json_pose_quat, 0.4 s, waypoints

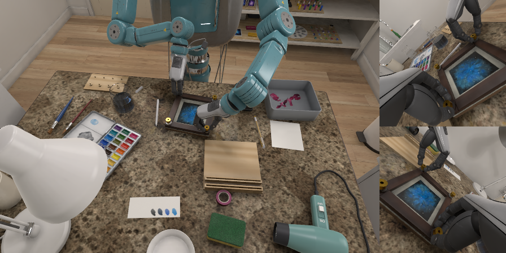R 432 -23 50, 0 0 -100, 99 -15 0, 12, tips 15 32 125, 24 59 126, 6 58 126. L 600 99 51, -1 0 -100, -2 100 0, 11, tips 16 -33 124, 24 -60 126, 6 -58 125. Base. Camera 1071 98 672, -60 -8 -80, -12 99 0
{"right": {"position": [0.432, -0.023, 0.050], "rotation": [0.000, -0.758, -0.652, 0.001], "gripper": 0.012, "thumb": [0.015, 0.032, 0.125], "index": [0.024, 0.059, 0.126], "middle": [0.006, 0.058, 0.126]}, "left": {"position": [0.600, 0.099, 0.051], "rotation": [0.004, 0.012, -1.000, -0.001], "gripper": 0.011, "thumb": [0.016, -0.033, 0.124], "index": [0.024, -0.060, 0.126], "middle": [0.006, -0.058, 0.125]}, "base": [0.000, 0.000, 0.000]}

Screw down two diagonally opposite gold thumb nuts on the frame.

{"right": {"position": [0.431, -0.022, 0.050], "rotation": [0.000, -0.607, -0.794, 0.001], "gripper": 0.023, "thumb": [0.015, 0.026, 0.125], "index": [0.024, 0.066, 0.126], "middle": [0.006, 0.067, 0.126]}, "left": {"position": [0.599, 0.099, 0.051], "rotation": [0.003, 0.218, -0.976, -0.001], "gripper": 0.022, "thumb": [0.016, -0.027, 0.124], "index": [0.024, -0.066, 0.126], "middle": [0.006, -0.066, 0.125]}}
